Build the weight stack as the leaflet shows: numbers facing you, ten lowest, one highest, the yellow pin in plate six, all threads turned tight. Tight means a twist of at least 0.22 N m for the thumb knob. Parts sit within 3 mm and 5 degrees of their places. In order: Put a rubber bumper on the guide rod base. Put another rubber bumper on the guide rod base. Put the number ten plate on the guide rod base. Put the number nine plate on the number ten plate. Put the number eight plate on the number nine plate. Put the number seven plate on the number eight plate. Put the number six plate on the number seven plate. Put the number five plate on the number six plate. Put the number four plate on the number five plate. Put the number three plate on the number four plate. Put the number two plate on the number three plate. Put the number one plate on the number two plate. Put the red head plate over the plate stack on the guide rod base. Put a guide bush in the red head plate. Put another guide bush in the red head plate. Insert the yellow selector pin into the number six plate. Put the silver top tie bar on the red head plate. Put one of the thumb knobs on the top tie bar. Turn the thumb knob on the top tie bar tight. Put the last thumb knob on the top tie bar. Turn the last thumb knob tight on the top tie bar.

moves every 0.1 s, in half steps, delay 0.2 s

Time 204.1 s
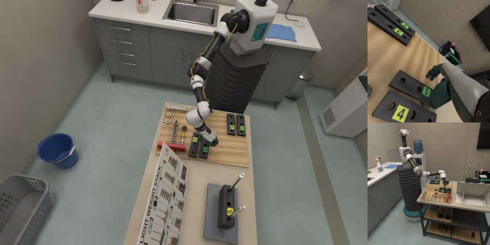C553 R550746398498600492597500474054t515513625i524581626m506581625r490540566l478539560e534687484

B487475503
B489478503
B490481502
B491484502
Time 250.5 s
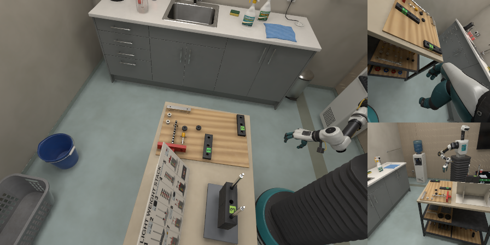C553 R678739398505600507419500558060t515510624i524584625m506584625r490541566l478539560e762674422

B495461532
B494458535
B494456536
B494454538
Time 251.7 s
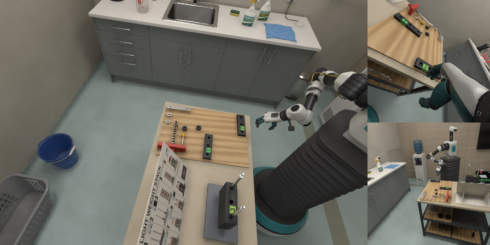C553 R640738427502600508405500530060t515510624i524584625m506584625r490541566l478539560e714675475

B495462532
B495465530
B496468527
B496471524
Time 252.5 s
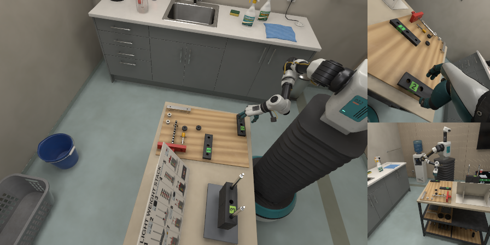C553 R616739437501600509401500513060t515510624i524584625m506584625r490541566l478539560e681675497

B499493506
hold
hold
R507516498
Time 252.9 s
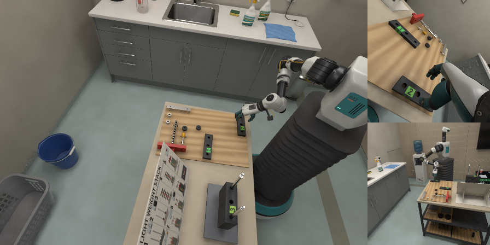C553 R612739438501600509401500510060t515510624i524584625m506584625r490541566l478539560e675675500

R510536504
R513552510500502500500
R511554511
R509548508500502500500
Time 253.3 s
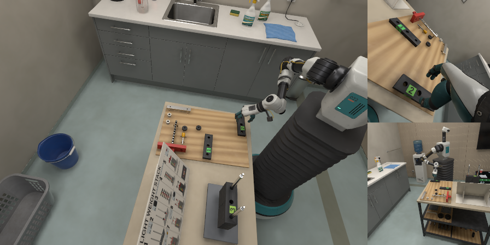C553 R613742439501600509401500510060t515510624i524584625m506584625r490541566l478539560e679677499

R506540503
R503532500
R501524499
R501514499
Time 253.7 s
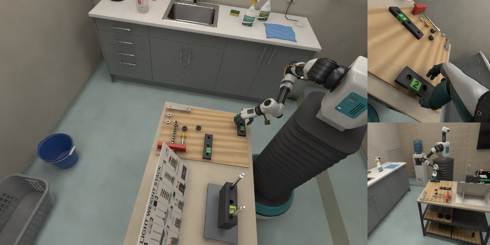C553 R614752441501600509401500512060t515510624i524584625m506584625r490541566l478539560e687681494

hold
R500498497
Rt500505500i500495500m500495500
hold
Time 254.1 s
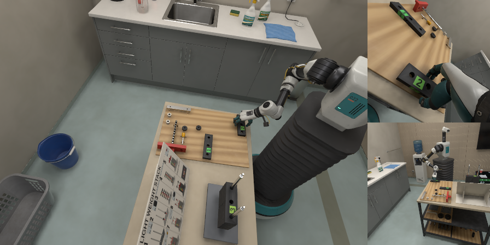C553 R615756441501600509401500512060t515510624i524584625m506584625r490541566l478539560e688683492

Rt500505500i500495500m500495500
Rt500504500i500495500m501495500
Rt500504500i500495500m501495500
Rt500504500i500501500m500499500
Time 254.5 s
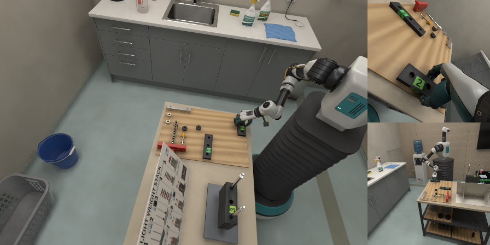C553 R615756441501600509401500512050t515515624i524579625m506579626r490541566l478539560e688683492

Rt500505500i500498500m500497499
Rt501517497i499492499m499491497r500500498l501501498
Rt502528493i499485497m499485495r500500497
Rt502530492i498484497m499484495l501500497
Rt502531492i498483497m500483496r500500497l501500497
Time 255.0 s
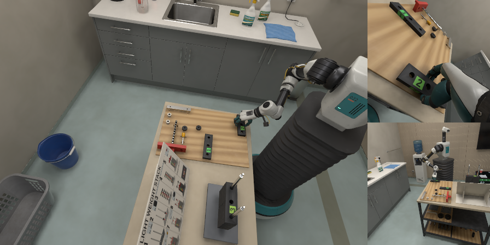C553 R615756441501600509401500512045t515518624i524578625m506578625r490541565l479539559e688683492

Rm500483496r500500497
Rl500500498
Rt503531491r500500497l500500498
hold
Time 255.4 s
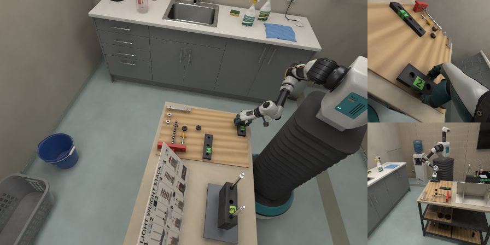C553 R614756441500600509401499511044t515518624i523576625m506576625r490541561l479540555e688683492

Ri499484497r500501497l500501498
R501490499
R500478497
R500462497r500501498l500501498
R498444493
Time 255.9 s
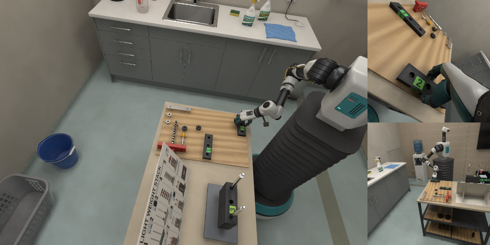C553 R615756441500600509401499512044t515518624i524577625m506577625r490541558l478540553e688682492

R494436483
R483428463501502504500
R470430442502504507500
R458432426502504507500
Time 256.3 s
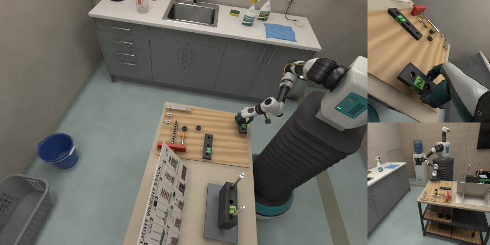C553 R614748441501600509401500512044t516518624i524577625m506577626r490542556l478541551e684679496

R451436419500502506500
R445434413497502506500
R444436414496502504500
R444434414
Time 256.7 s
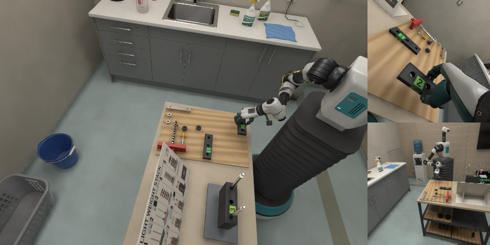C553 R606736428497600509401495514043t516518624i524577625m506577626r490542556l478541551e683695482

R447436417496500501500
R447434414496500501500
R447432414496500501500
R448432413496502501500
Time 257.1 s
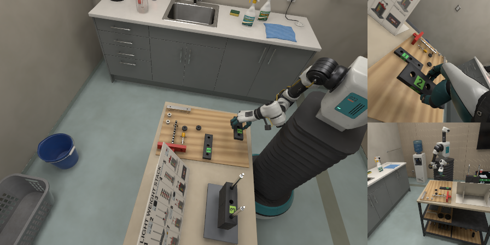C553 R594724411495600506401494515043t516518624i524577625m506577626r490542556l478541551e672711456

R448430413
R451430413496500501500
R452428414
R455430414497500500500
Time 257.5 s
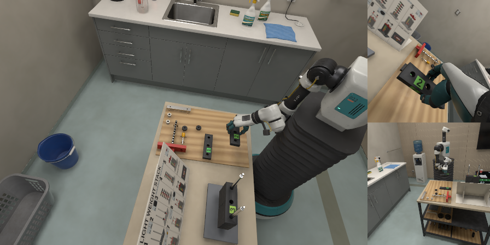C553 R583712394495600504402494516043t516518624i524577625m506577626r490542556l478541551e658715428

R456426413
R461428414
R462426413
R465426413499500499500
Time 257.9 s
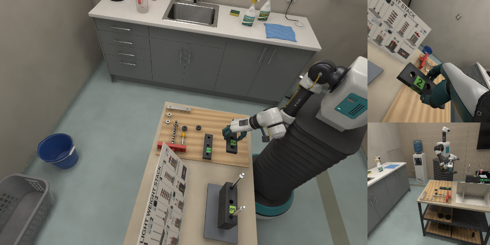C553 R573700376495600503401495516043t516518624i524577625m506577626r490542556l478541551e646708404

R466424411
R466424411
R471426410500500500500
R476426407
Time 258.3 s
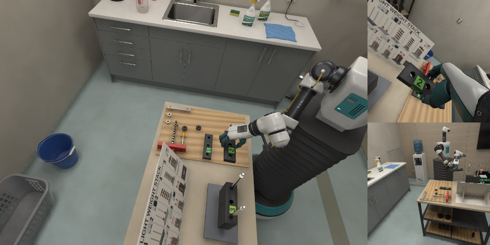C553 R565687359497600503401496516043t516518624i524577625m506577626r490542556l478541551e637695385

R483430405503500500500
R490432401
R499438398503498500500t501530491r499501500
R511446397501498499500
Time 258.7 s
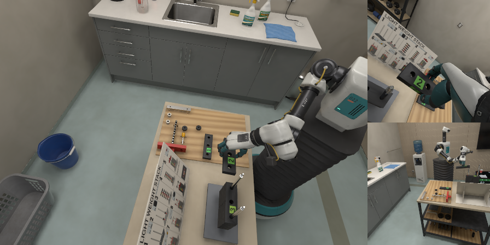C553 R559674340498600504401497516043t516518624i524577625m506577626r490542556l478541551e632678371

R520456402503498500500
R527470412
R529482428501500501500
R530492446501500501500
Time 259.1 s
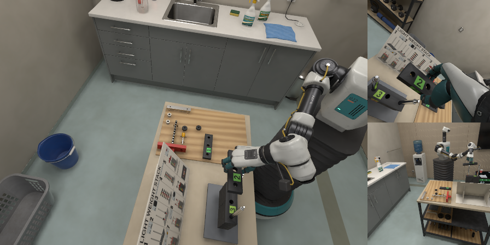C553 R559665319499600507401498515043t515518624i524577625m506577626r489543556l478541551e631660360

R526496461501500501500
R521500473
R514496486
R508492494
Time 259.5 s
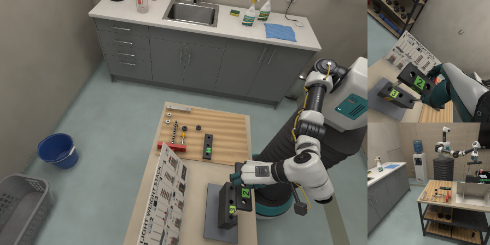C553 R564665306498600509401497515043t515518624i524577625m506577626r489543556l478541551e635651356

hold
hold
hold
hold
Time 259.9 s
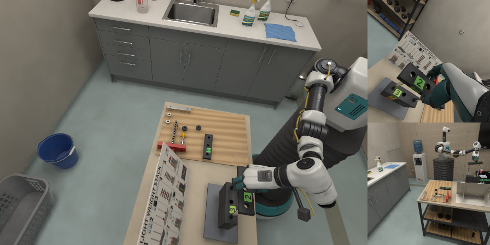C553 R565666304498600509401497515043t515518624i524577625m506577626r489543556l478541551e635650355

R506490503
R509488506
hold
hold
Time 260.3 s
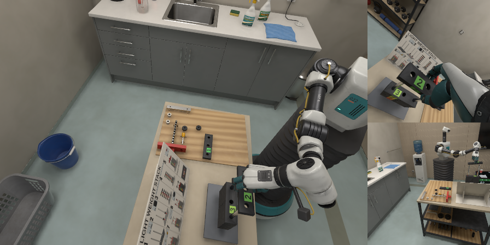C553 R565666304498600509401497515043t515518624i524577625m506577626r489543556l478541551e635650355

hold
R504492501506500500500
R504498501507498498500
R504508501506498500500
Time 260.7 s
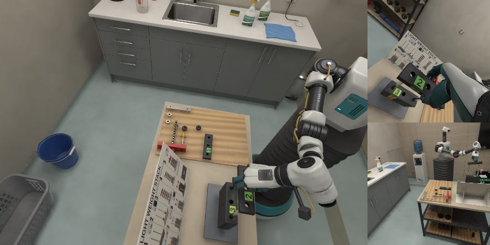C553 R566666305498600509401497515043t515518624i524577625m506577626r489543556l478541551e636651355

R504518501
R504522501
R504520501
R504516501
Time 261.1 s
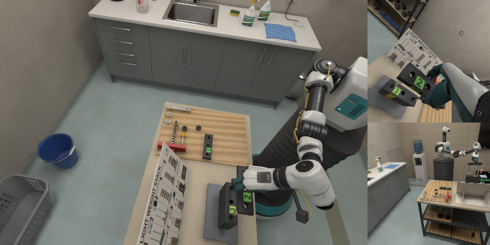C553 R566669305499599513401497514043t515518624i524577625m506577626r489543556l478541551e636652355

R504510501
R504502501
hold
hold
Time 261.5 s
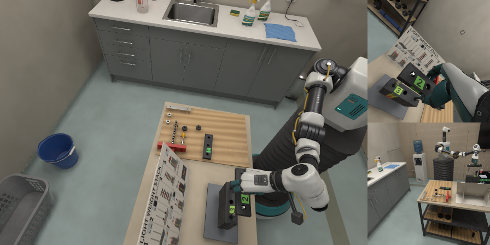C553 R566674305498599513401497514043t515518624i524577625m506577626r489543556l478541551e636655356

hold
R504500501
R504512501
R504530501
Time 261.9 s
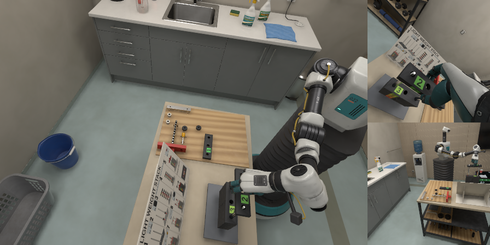C553 R566675305498599513401497514043t515518624i524577625m506577626r489543556l478541551e637655356

R503544500
R504562501
R504570501
R504572501
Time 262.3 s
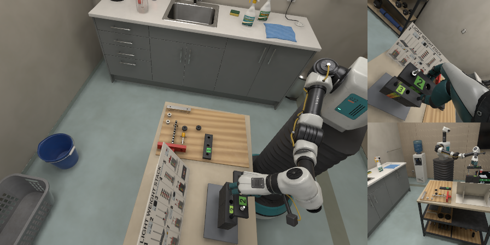C553 R566682305498599513401497514043t515518624i524577625m506577626r489543556l478541551e637659357

R503564500
R504552501
R504540501
R504528501
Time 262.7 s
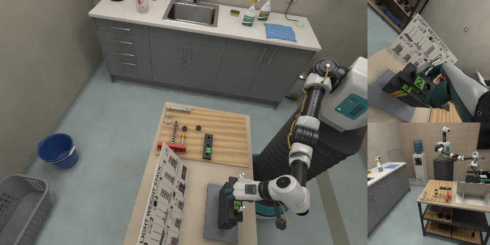C553 R566699305499599513401497514043t515518624i524577625m506577626r489543556l478541551e639665359

R503520500
R503512500
R504508501
hold
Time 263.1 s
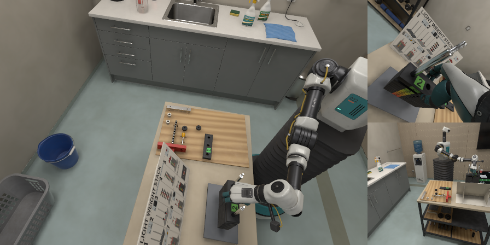C553 R566707305499599513401497514043t515518624i524577625m506577626r489543556l478541551e639668360

R504494501
hold
hold
R504498501t501523495i499487498m500487496
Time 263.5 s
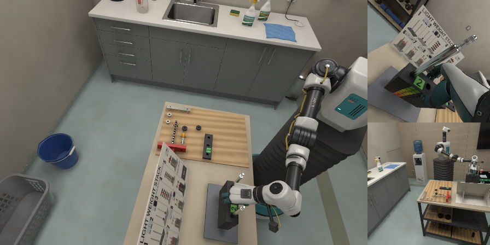C553 R566709305498599513401496514043t515518624i524577625m506577626r489543556l478541551e639668361

Rt500508499i500496500m500496499
Rt500499500i500501500m500501500
Rt500497500i500503500m500503500
Rt500495500i500505500m500505500
Rt500490500i500509500m500509500r500499502l500500503
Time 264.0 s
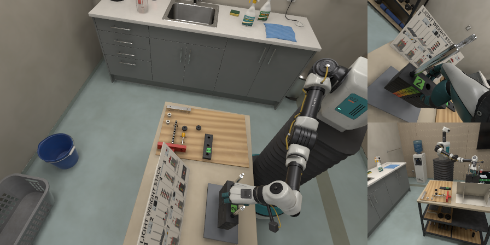C553 R566709305498599512401496514047t515516624i524578626m507578626r489543556l478541551e639668361

Rt500493500i500506500m500505500r500498506l500499503
Rt500497500i500501500r500499504l501498506
R503494500m500499499l501499504
R504476499r500500502l500500503
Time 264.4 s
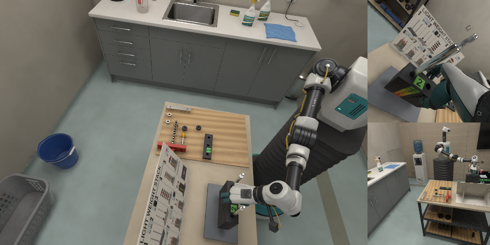C553 R566710305498599513401497514063t515508624i524586626m507586626r490541560l478541554e639668360

R500456497t500501500i499500500r500499505l500500503
R483432500499498499500t500506500i499498500m500498500r500499504l501499502
R463424512497498494500t500501500i500500499m500499500r500499503l501499502
R441434538497498492500
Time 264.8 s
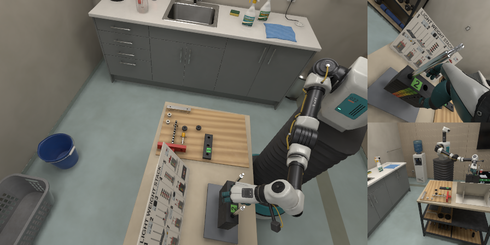C553 R565704304498599512401497514060t515509624i524584626m507584625r490541564l478540558e639667360

R429454562496500490500i500501500
R433482586493500490500
R446500595491500492500
R467520602494500494500
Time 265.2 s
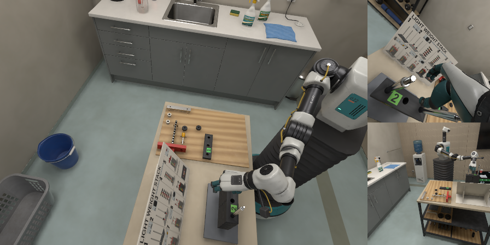C553 R553693313504599510401503513059t515510624i524584625m507583625r490540566l479539560e630662362

R482530605494502497500
R494542606
R500546603497502500500
R506550600
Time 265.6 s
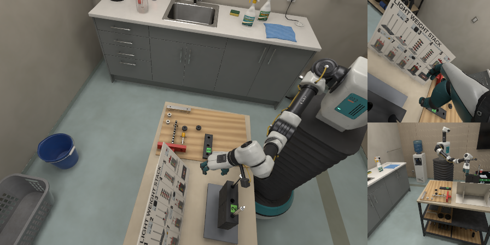C553 R546698334508600504401507514059t515510624i523584625m507583625r490540566l479539560e625676374

R510554599500502503500
R513556596
R515560593503500503500
R515560590503500503500
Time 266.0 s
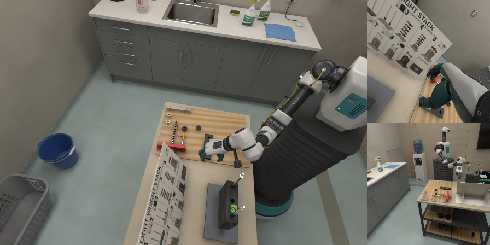C553 R547709355507600503401506515059t515510624i523584625m507583625r490540566l479539560e626692390

R518562590504500504500
R518564590504502504500
R518566587504500504500
R519568586504500504500
